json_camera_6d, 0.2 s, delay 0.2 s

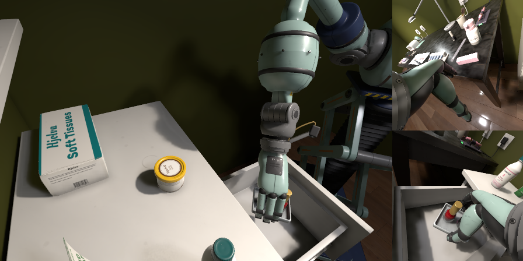R 185 179 507, 5 78 63, -28 62 -74, 65, tips 15 6 124, 21 85 125, 4 86 125, -13 86 121. L 548 195 303, -6 77 64, 27 -60 75, 96, tips 15 12 123, 21 -106 124, 4 -106 125, -13 -107 122. Camera 1263, 6 -77 -64
{"right": {"position": [0.185, 0.179, 0.507], "rotation": [0.959, 0.136, -0.247, -0.277, 0.617, -0.737], "gripper": 0.065, "thumb": [0.015, 0.006, 0.124], "index": [0.021, 0.085, 0.125], "middle": [0.004, 0.086, 0.125], "ring": [-0.013, 0.086, 0.121]}, "left": {"position": [0.548, 0.195, 0.303], "rotation": [-0.961, -0.214, 0.174, 0.270, -0.602, 0.751], "gripper": 0.096, "thumb": [0.015, 0.012, 0.123], "index": [0.021, -0.106, 0.124], "middle": [0.004, -0.106, 0.125], "ring": [-0.013, -0.107, 0.122]}}

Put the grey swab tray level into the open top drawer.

{"right": {"position": [0.179, 0.239, 0.559], "rotation": [0.959, 0.136, -0.247, -0.278, 0.614, -0.739], "gripper": 0.051, "thumb": [0.015, 0.024, 0.124], "index": [0.021, 0.075, 0.125], "middle": [0.004, 0.081, 0.125], "ring": [-0.013, 0.084, 0.121]}, "left": {"position": [0.548, 0.195, 0.303], "rotation": [-0.961, -0.214, 0.174, 0.270, -0.602, 0.751], "gripper": 0.096, "thumb": [0.015, 0.012, 0.123], "index": [0.021, -0.106, 0.124], "middle": [0.004, -0.106, 0.125], "ring": [-0.013, -0.107, 0.122]}}
